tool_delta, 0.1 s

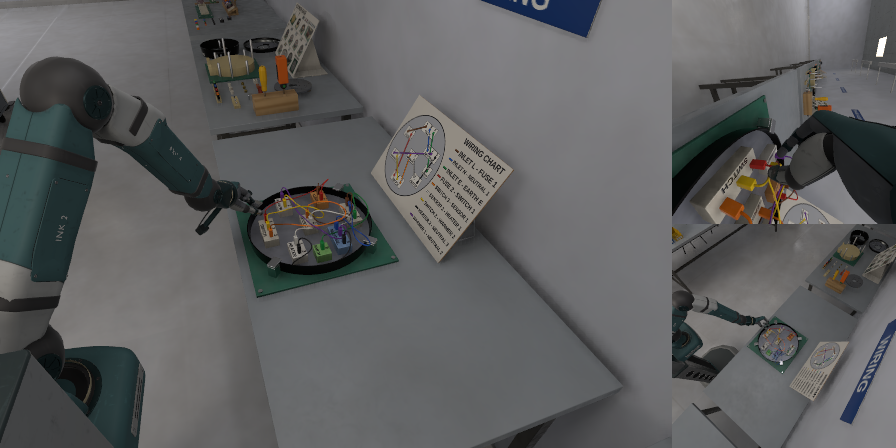R -215 662 850, 60 75 28, -40 -3 92, 7, tips 15 31 124, 16 63 125, 6 43 72. Base. Camera 766, 0 65 76, 100 0 0

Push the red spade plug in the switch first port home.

R499503499501500497501t500500500i500500500m500500502 B500500500
